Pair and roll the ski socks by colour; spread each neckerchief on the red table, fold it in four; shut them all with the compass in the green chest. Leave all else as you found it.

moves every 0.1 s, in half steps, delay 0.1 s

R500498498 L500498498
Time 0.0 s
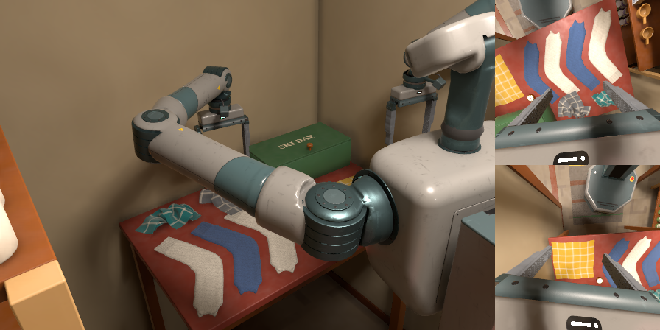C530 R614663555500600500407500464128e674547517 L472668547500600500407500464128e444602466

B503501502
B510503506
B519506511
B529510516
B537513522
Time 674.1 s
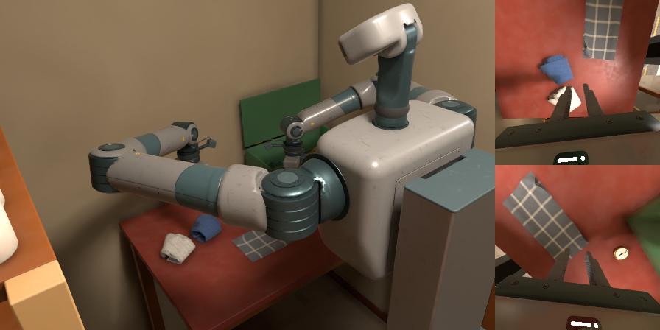C530 R527724573500600494527506596040e607630588 L448706541507600495569491428030e416620465

R514516483502542500500 L446482484503486503500
R514520483502542500500 L444484484503484503500
R512520482502540500503 L442484483504486501500
R512522484502540500500 L442486483504484501500
R514522485502538500500e503518497 L444486484504484501500
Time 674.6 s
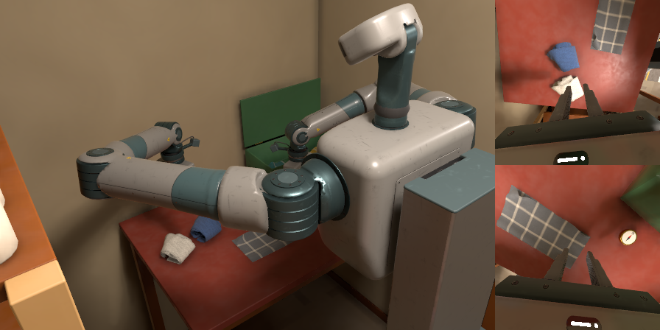C530 R530728570498600496556505582046e610633588 L436703538507600499577494436030e412619458

R514524485502538500500e503518497 L446488484504484501500
R514522485502536500500e503518497 L450488487504486501500
R512522484502532500500e505520497 L454490488504488501500
R509518486500528500503e505520497 L457490489503488503500
R509516488500524500500e505518497 L464490488503490503500
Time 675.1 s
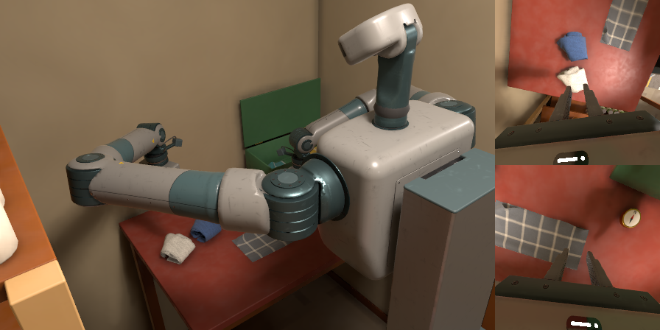C530 R532733567497600498576504565046e612637588 L425701535507600502583496444030e410618451

R506512491500522500500e502512498 L470492489503492503500
R506508493 L481494492502494500500e497496495
Le502498500
hold
hold
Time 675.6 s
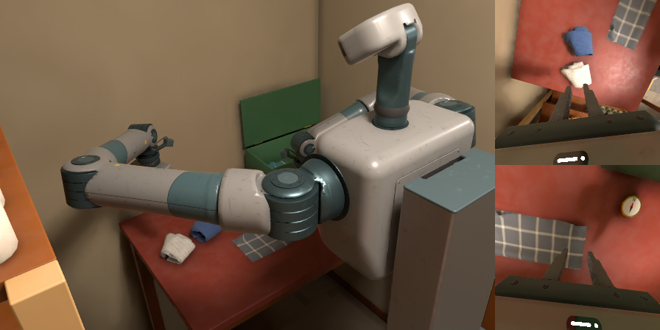C530 R533735566497600498583504556049e613639587 L420700534506600504586497448030e409617447

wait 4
L502496500
hold
hold
hold
R502508498
R500516500 L502498498
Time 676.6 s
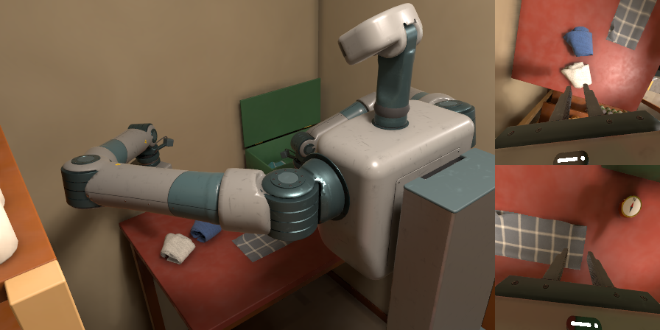C530 R533735566497600498583504556049e613639587 L420700534506600504586497448030e409617447

R500526500
R500530502
R500530502
R500528502
R500524500
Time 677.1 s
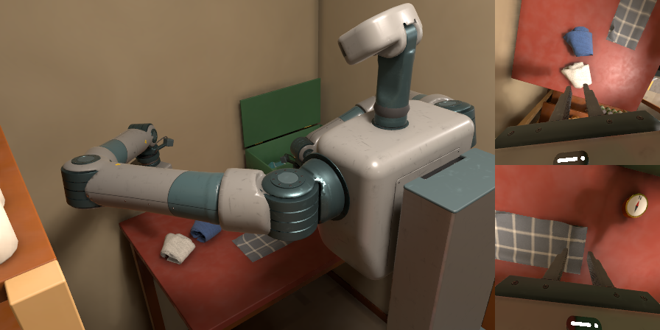C530 R532741566497600498583504556049e612642586 L420700534506600504586497448030e409617447

R502520498 L502498498
R502516498
R502512498
R502508500
hold
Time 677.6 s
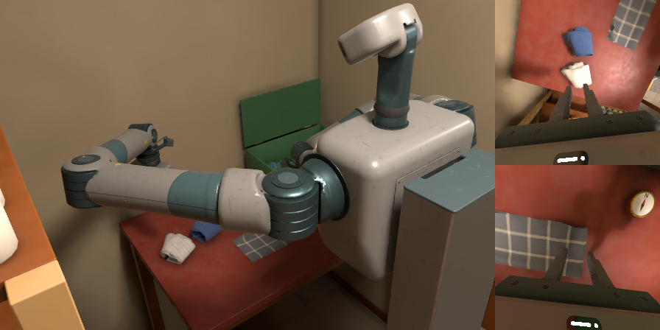C530 R532744566497600498583504556049e611645586 L420700534506600504586497448030e409617447

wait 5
R502500500
hold
hold
R498500498500500500497
R497500497500500500494
R493500494
R491500492500500502493
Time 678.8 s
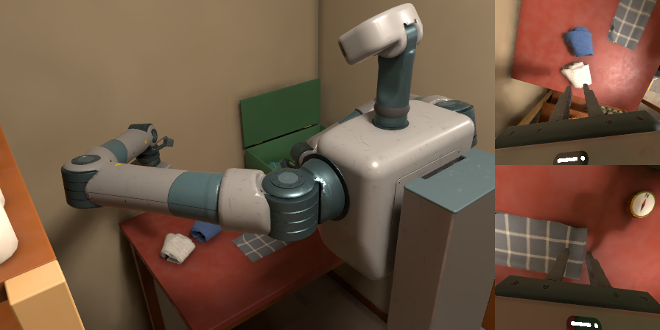C530 R532745566497600498583504556043e611645586 L420700534506600504586497448030e409617447

R490498492
R492498490500500502493
R491498492
R493498492500500500493
R493498494
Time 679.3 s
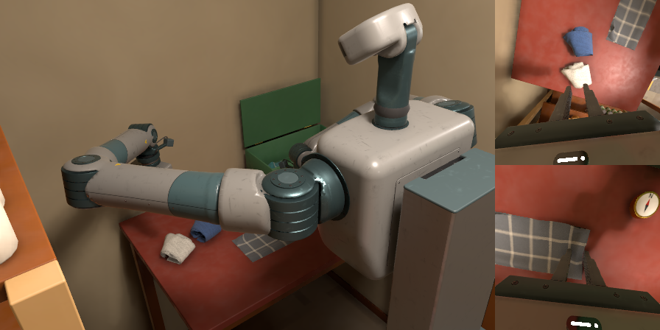C530 R531745565497600498583504556029e610646586 L420700534506600504586497448030e409617447

R495500493500500500493
R495500495
R495500495502500500494
R495500495
R495500495
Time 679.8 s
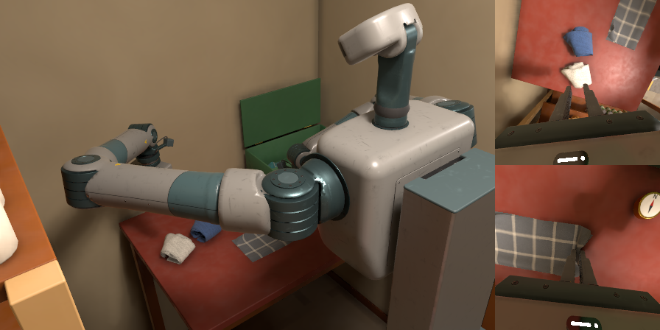C530 R529745564497600498583504556009e608646585 L420700534506600504586497448030e409617447

hold
R497500495
hold
R501500496500500500497
hold
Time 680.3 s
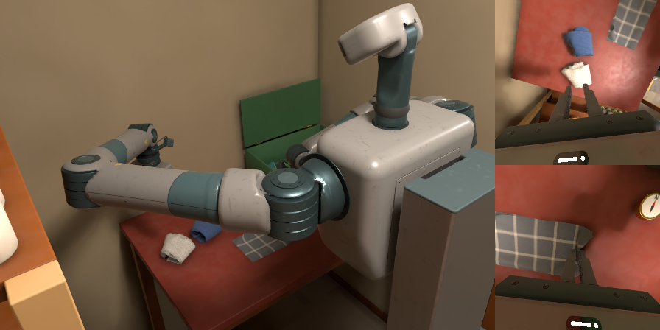C530 R528745564497600498583504556009e607646585 L420700534506600504586497448030e409617447

R500500498
R500500498
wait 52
R499486496500500498500
R497470495503500495500
R493456494506500491500
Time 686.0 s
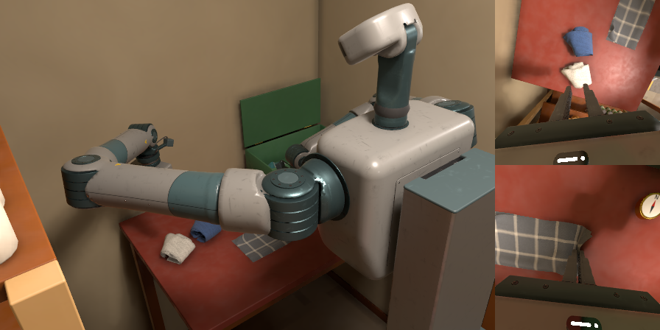C530 R528745564497600498583503556005e607646585 L420700534506600504586497448030e409617447

R493450492508500490500e458468505
R490450490508500490500e454466504
R485450486506500489500
R479452483506500489500
R474454480506500489500
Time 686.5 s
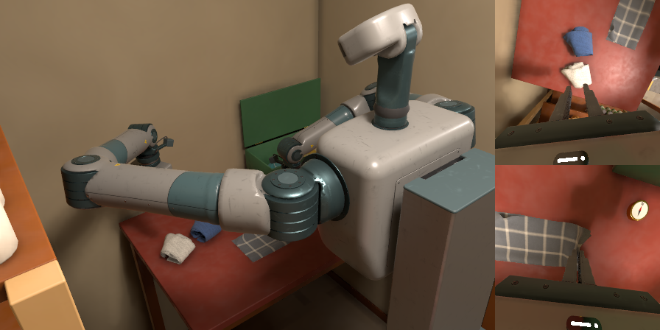C530 R526734562504600504583494556005e600640586 L420700534506600504586497448030e409617447

R468458477506500489500
R465464474506500491500
R461470473506500489500
R459474473508500490500
R455476470509500488500
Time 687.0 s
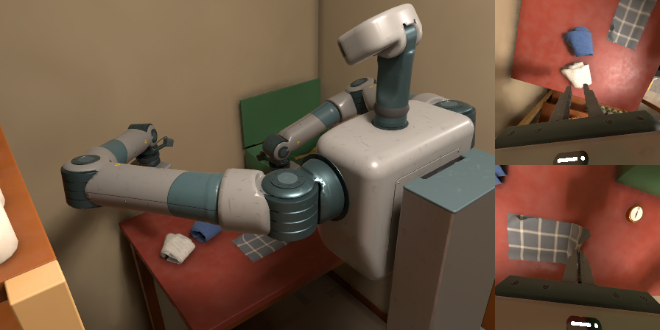C530 R519727557511599508582487555005e587636585 L420700534506600504586497448030e409617447

R454480466509500488500
R452484465509500488500
R452488465509500488500
R452496465509500488500
R450506465509500488500
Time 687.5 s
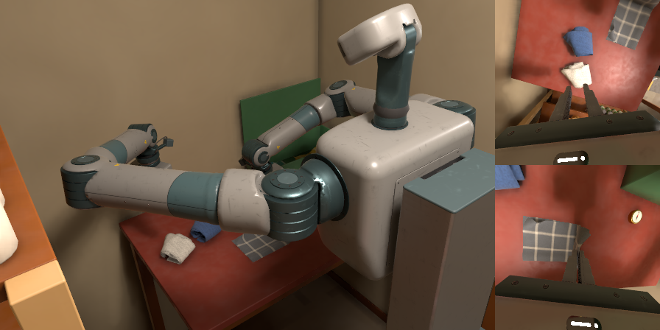C530 R508724550521597514580475554005e569635579 L420700534506600504586497448030e409617447

R448518464509500488500
R448528464508500490500
R452534467508500490500
R456536468508500491500
R461536473508500491500
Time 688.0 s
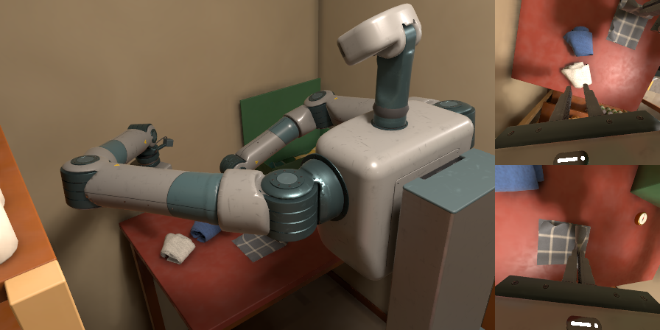C530 R497729543529594520578465552005e551638569 L420700534506600504586497448030e409617447

R465538474506500493500
R468538477506500493500
R472538480506500493500
R476536480505498495500
R481530486505498497500
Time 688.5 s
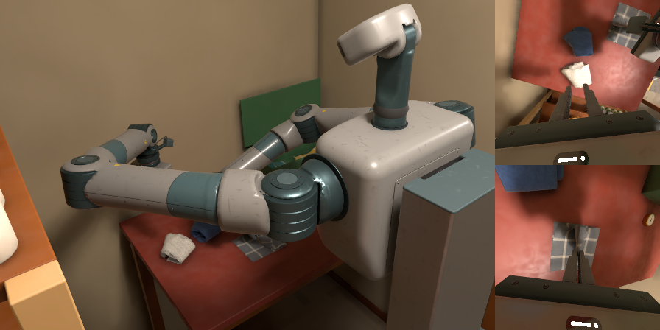C530 R490737538535591523575458550005e539644557 L420700534506600504586497448030e409617447

R488518489
hold
hold
hold
R502498500500500500505
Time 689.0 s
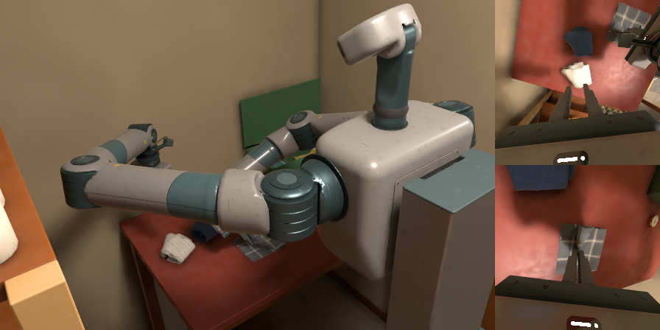C530 R488740537536590525575456550005e536647552 L420700534506600504586497448030e409617447

R500498498498500502511
R498498498
R497498495497500503500
R491500492497500505500
R485500486494500509500
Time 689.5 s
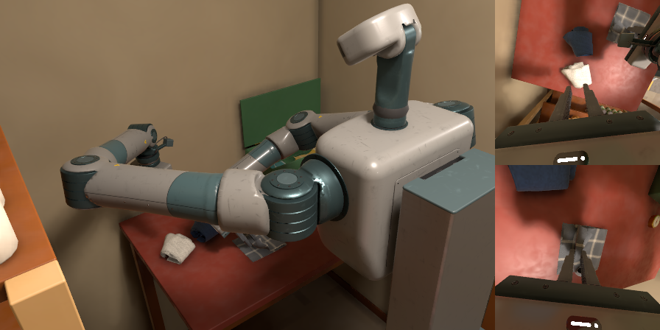C530 R487740536535591524575458551016e536647553 L420700534506600504586497448030e409617447

R477500483491500512500
R472500480490500516503
R474502480490500518500
R477498483488500518504
R485482486488500520500
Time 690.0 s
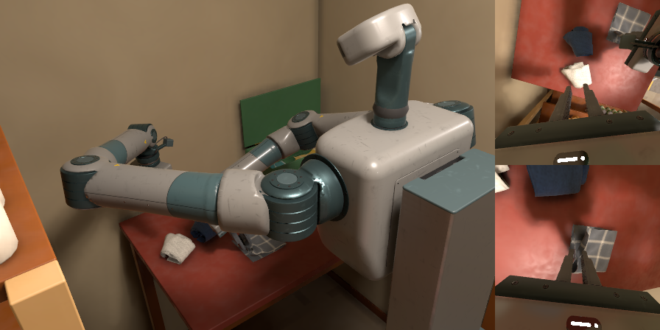C530 R482741533526595518578468553021e537648553 L420700534506600504586497448030e409617447

R491458492485500521505
R497430495485500523500e549458558
R498408498482500525504
R501402496485500523500
R501410496486500519500
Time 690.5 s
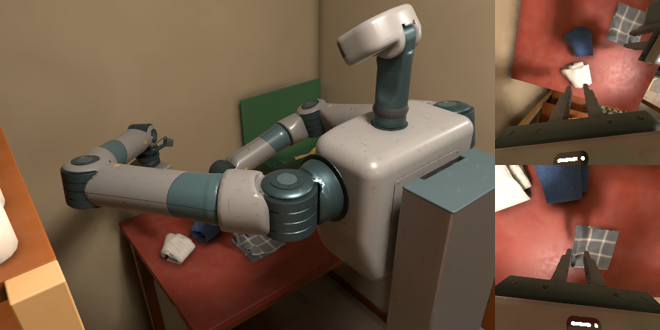C530 R480732532513599510582484555030e545642563 L420700534506600504586497448030e409617447

R502440498
hold
R500488498
hold
hold
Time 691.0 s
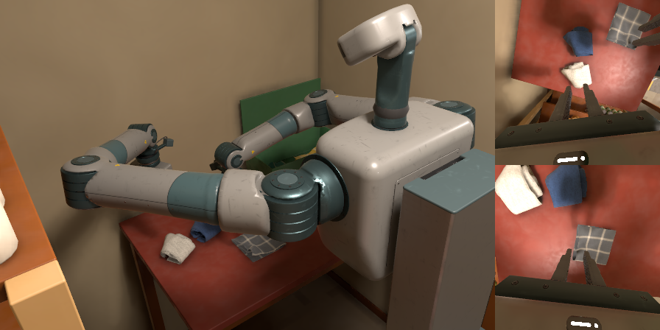C530 R479720531504600503583495556030e550637569 L420700534506600504586497448030e409617447

hold
hold
hold
R504500501
hold
hold
R504498499
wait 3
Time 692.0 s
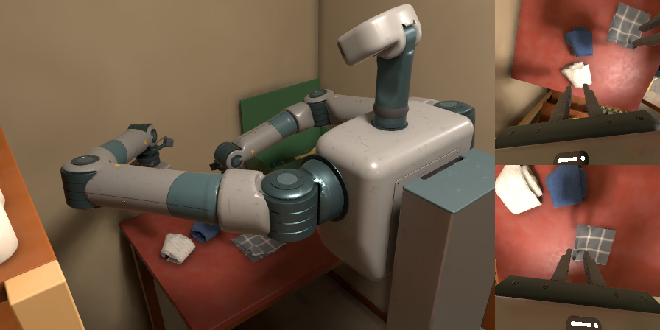C530 R480720531504600503583495556030e550637569 L420700534506600504586497448030e409617447

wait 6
R505510503500500502509
R509526506500500502521
R514542509
R516550510498500502511
R516552512497500503500
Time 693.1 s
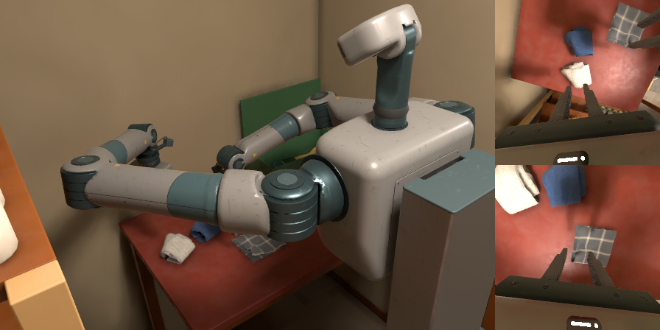C530 R481725532504600503583495556062e552639569 L420700534506600504586497448030e409617447

R514554511497500503505
R512550509
R511548506
R507540504
R506534501
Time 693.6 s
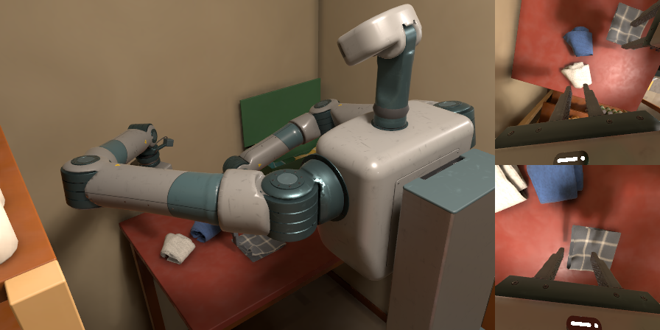C530 R483735534503600501583497556067e555646569 L420700534506600504586497448030e409617447

R502528498
R502524498
R502522498
R502520500
R502518500
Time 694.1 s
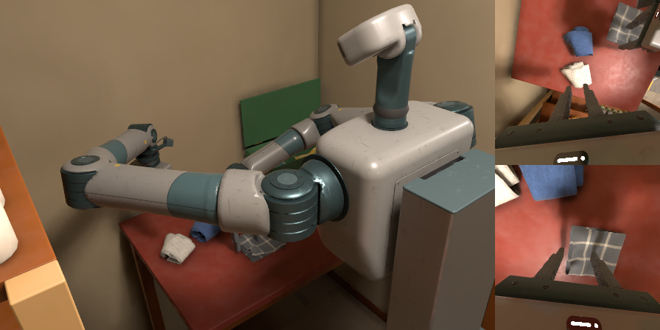C530 R483742534502600501583497556067e556650568 L420700534506600504586497448030e409617447

R502516500
R502514498
R502512498
hold
hold
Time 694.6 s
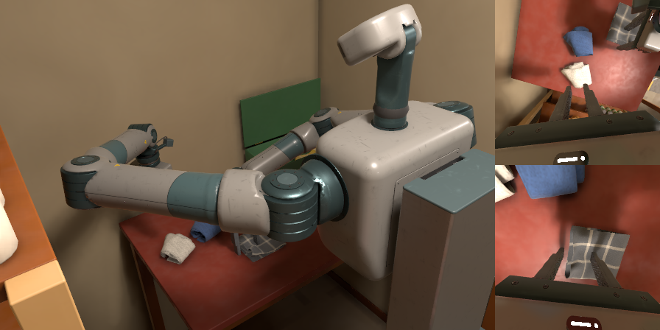C530 R483745534502600502583497556067e555652567 L420700534506600504586497448030e409617447

hold
R506502501500502502497
R509502504500502502493
R511502506
R513502505500500500494
R513502505
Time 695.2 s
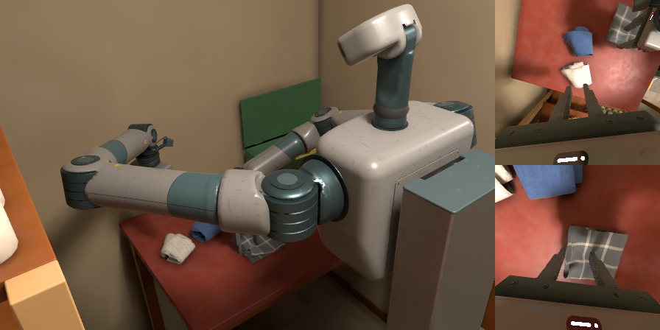C530 R484745535502600502583497556060e556652568 L420700534506600504586497448030e409617447

R511502504500500500493
R511502504
R509502504500500502494
R511502504
R511502504500500502494
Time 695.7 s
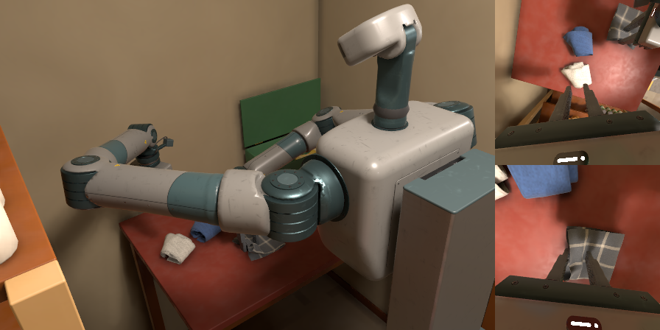C530 R485745536502600502583497556040e558652569 L420700534506600504586497448030e409617447

R511502504
R511504504500500500494
R511504504
R511504504500500500493
R511504504
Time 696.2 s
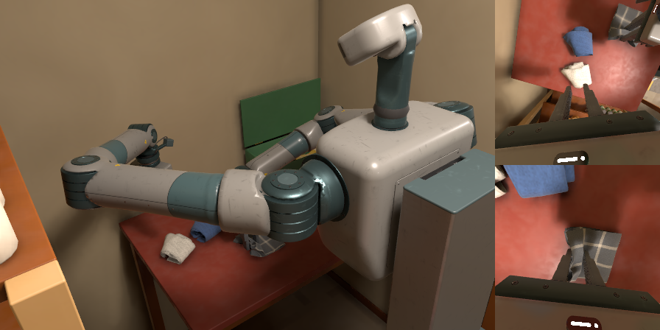C530 R486745537502600502583498556028e559652570 L420700534506600504586497448030e409617447

R511504504500500500494
R513504505
R513504505500500500493
R513504505
R513504507
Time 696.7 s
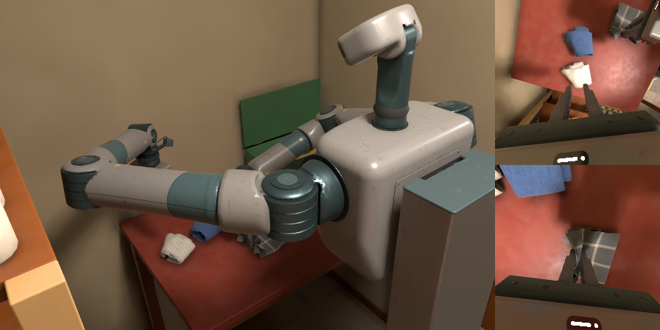C530 R488745538502600502583498556013e561652571 L420700534506600504586497448030e409617447

hold
R507504504500500500496
R506504501
R506504501500500500490
hold
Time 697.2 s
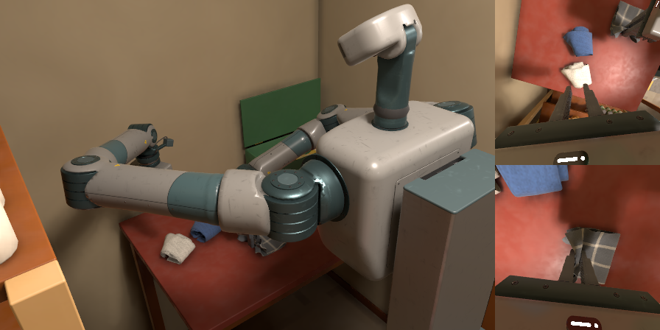C530 R489745538501600502583498556013e562652571 L420700534506600504586497448030e409617447

hold
hold
R506504501
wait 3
R506494501
R508484502
R508474502
